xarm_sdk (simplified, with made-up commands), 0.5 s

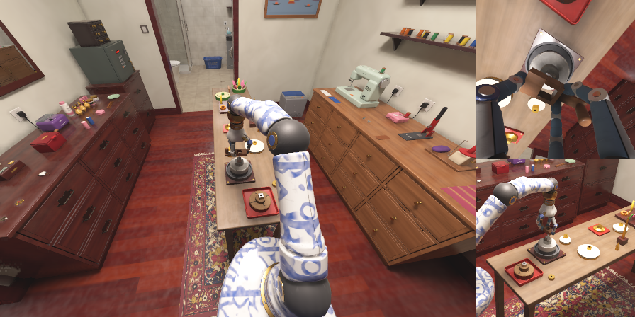R 578 147 968, -2 1 -100, -14 99 1, 47, tips 0 -57 146, 16 11 145, -16 11 145. Base. Head -1 46. Camera -11 150 1508, 71 -1 -70, -2 -100 0
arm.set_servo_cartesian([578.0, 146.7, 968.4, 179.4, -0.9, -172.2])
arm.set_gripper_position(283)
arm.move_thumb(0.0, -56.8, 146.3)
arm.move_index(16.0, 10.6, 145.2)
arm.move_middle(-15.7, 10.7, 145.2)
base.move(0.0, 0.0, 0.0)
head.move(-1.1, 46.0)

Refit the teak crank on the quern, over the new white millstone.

arm.set_servo_cartesian([582.9, 146.3, 957.5, 179.5, -0.3, -174.3])
arm.set_gripper_position(194)
arm.move_thumb(0.0, -37.6, 144.6)
arm.move_index(5.0, -3.4, 137.2)
arm.move_middle(-4.7, -2.3, 137.3)
base.move(0.1, -0.1, 0.0)
